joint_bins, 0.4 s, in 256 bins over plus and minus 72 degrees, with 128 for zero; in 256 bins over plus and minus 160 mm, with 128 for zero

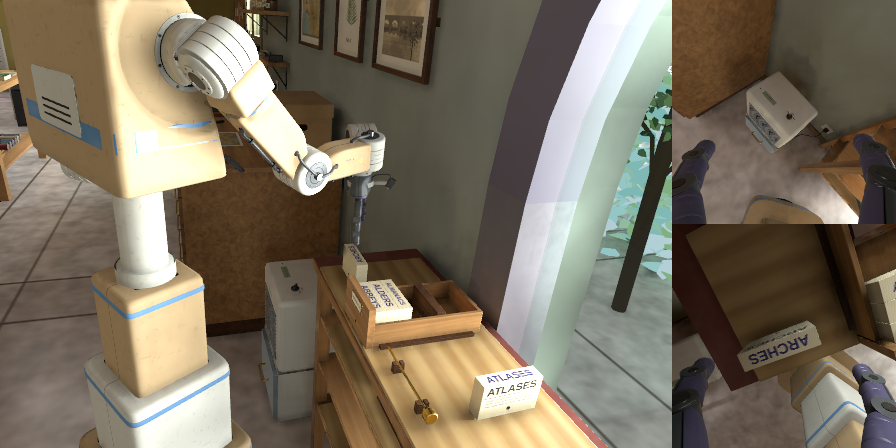R joints 38 -5 7 62 -58 -102 -159, 473 -216 166, 4 -4 -100, -83 -56 -2, 126, tips 0 -74 146, 0 74 147. L joints -8 -4 15 122 -27 -72 126, 412 302 200, 64 0 -77, 30 -92 25, 126, tips 0 74 146, 0 -74 147. Torso joints 743. Base. Camera -418 -926 667, 69 61 -40, 68 -73 5

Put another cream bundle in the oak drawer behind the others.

146 139 102 92 113 160 121 255 128 128 128 128 128 128 128 127 129 128 127 128 128 255 128 128 128 128 128 128 127 128 128 128
